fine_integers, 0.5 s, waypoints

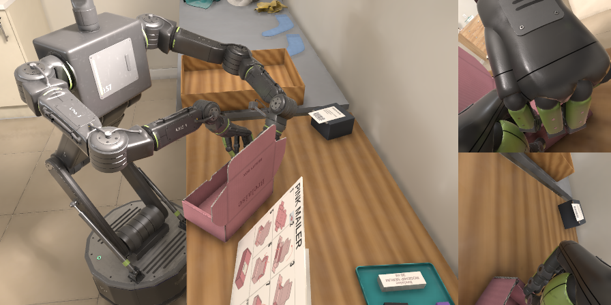R 481 107 864, 33 -11 -94, 7 99 -10, 0, tips 11 31 123, 20 37 120, 4 49 124, -13 51 121, -28 53 109. L 545 96 842, -1 -2 -100, 14 99 -3, 14, tips 14 -32 122, 20 -63 125, 2 -61 123, -13 -61 122, -28 -63 109. Base. Camera 1003 -679 1639, -45 64 -62, 83 56 -3
48078,10674,86426,735,27979,-1508,0,1057,3100,12297,1987,3741,12040,356,4893,12450,-1257,5059,12145,-2754,5266,10887,54459,9628,84248,-2260,-31217,397,1446,1430,-3249,12221,2036,-6297,12471,232,-6094,12284,-1310,-6057,12152,-2818,-6294,10913,0,0,0

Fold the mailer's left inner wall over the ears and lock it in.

47931,10089,84907,760,28074,-1667,52,1273,3460,12284,2387,5142,12540,353,4904,12453,-1277,5136,12200,-2779,5355,10892,55388,9618,87566,-2274,-31298,42,2067,1514,-2886,12430,2138,-6496,12498,382,-6450,12496,-1212,-6623,12155,-2723,-6751,10916,3,-3,5
